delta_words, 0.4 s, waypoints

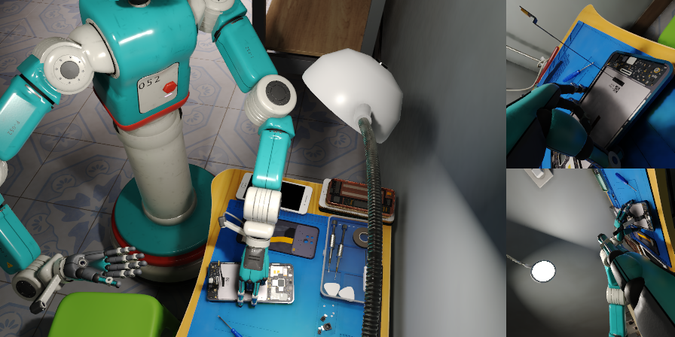R -238 614 330, 47 -88 0, 88 47 3, 20, tips 37 68 49, 17 95 63, 3 101 67, -12 96 64, -26 82 55. L -14 774 362, -5 100 -1, 15 2 99, 45, tips 11 6 77, 14 -76 79, 4 -22 63, -9 -71 79, -14 -26 39. Camera 782, 0 77 64, 100 0 0

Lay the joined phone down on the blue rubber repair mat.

R right 0 close 1t500500500i500500500m500500500r500500500l499500500 L right 1 down 1 tipaway 0 open 1t500499500i502494496m500500500r499491496l500500499
